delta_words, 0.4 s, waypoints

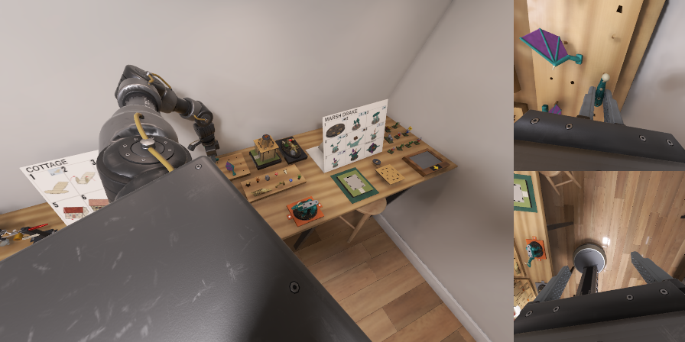R 535 311 4, 0 100 0, 64 0 -77, 110. L -234 699 613, 0 100 0, -34 0 94, 16. Base. Head 50 53. Camera 760, 0 80 61, 100 0 0

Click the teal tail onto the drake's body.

R near 1 tipaway 0 L right 66 up 66 near 32 cw 22 close 15 B500500500
